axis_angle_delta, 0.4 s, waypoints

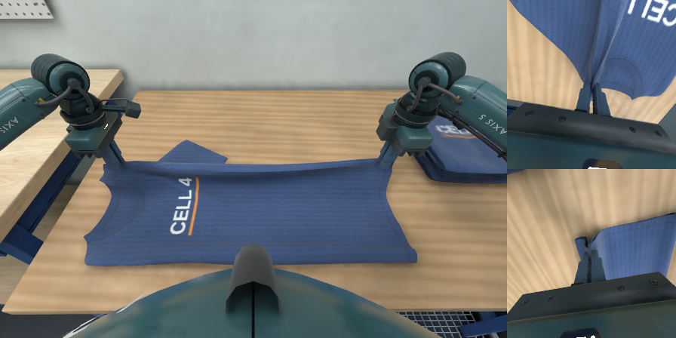R 483 -303 888, 0 0 -100, -100 0 0, 4. L 480 314 887, 0 -1 -100, -100 0 0, 7. Base. Head 0 48. Camera 108 0 1281, 67 0 -74, 0 -100 0

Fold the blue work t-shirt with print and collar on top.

right position: -3.1 -0.1 3.2; rotation: -0.08 1.00 0.04 0.3; gripper: 0.0
left position: -3.1 0.0 3.2; rotation: -0.11 0.99 0.00 0.2; gripper: 0.6
base: 0.0 0.0 0.0
